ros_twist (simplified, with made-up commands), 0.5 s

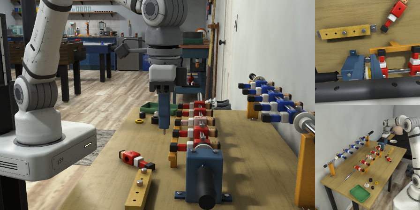R 584 -220 138, 0 1 -100, -25 97 1, 11. Camera 815 -848 331, -36 91 -23, 93 37 0

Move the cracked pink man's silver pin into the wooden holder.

twist: {linear: {x: -0.013, y: -0.198, z: -0.028}, angular: {x: -0.01, y: -0.01, z: 0.00}}
gripper: {position: 0.000}
